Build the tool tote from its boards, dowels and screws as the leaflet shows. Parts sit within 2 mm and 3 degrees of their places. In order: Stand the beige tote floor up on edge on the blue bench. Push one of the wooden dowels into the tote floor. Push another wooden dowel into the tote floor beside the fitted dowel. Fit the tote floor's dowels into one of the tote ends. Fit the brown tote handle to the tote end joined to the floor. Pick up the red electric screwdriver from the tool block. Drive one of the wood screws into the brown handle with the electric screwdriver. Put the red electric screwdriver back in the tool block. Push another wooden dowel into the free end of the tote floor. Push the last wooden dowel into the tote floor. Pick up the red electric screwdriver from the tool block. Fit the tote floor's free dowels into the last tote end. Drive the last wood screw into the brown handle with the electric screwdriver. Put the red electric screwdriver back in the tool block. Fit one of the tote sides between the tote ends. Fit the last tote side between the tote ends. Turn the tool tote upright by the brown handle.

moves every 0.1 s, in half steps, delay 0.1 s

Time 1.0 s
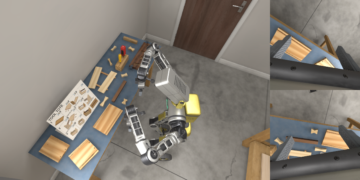C558 R520787435500600500496500400110e544745502 L501797367500600500496500400110e529752301

hold
R500494500 L500494500
R500480500e500482500 L500480500e500482500
R500464500e500464500 L500464500e500464500
R500456500e500456500 L500456500e500456500
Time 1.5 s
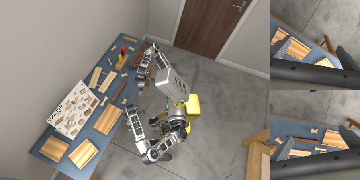C558 R520783435500600500496500400110e544741501 L501792367500600500496500400110e529748301

R500458500e500458500 L500458500e500458500
R500466500e499462502 L500466500e500462500
R500482500e499476502 L500482500e498478499
Le500494500
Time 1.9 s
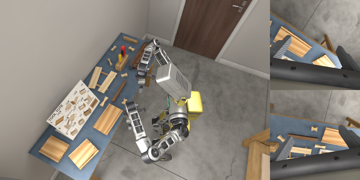C558 R520776435500600500496500400110e544734502 L501785367500600500496500400110e529741301

hold
hold
hold
hold
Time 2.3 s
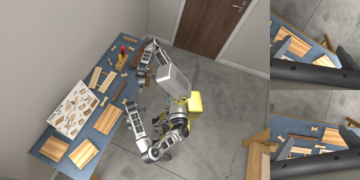C558 R520776435500600500496500400110e544733502 L501785366500600500496500400110e529740301

B506500493
B518500477
R497502501 L497502503 B531499459
B540498448
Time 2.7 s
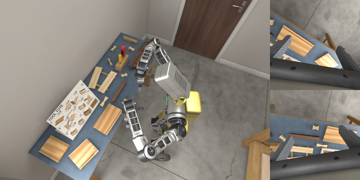C558 R516776440500600500489500401110e544733505 L492785373499600500489500401110e515740306

B542498447
B535499456
B521499472
hold
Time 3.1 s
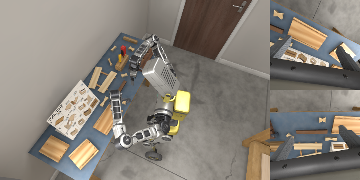C558 R506776452500600500476500403110e543733513 L474785390500600500476500403110e489740319

L506498496
hold
R498500499 L498500499
hold
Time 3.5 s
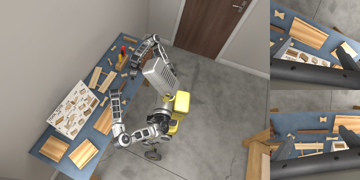C558 R507776452500600500476500403110e544733513 L475785389500600500476500403110e489741319

hold
hold
hold
R478532495500522500500 L470536493501480498460
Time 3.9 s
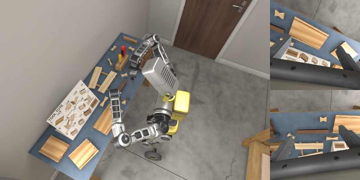C558 R507776452500600500476500403110e544733513 L475785389500600500476500403110e489741319

R458564490498544499500 L443570486501460498460
R447576487498552499500 L429584482501452498460
R449574486498554499465e467512486 L431582483501452498460
R453572488498552499500e467510481 L435582484501452498460
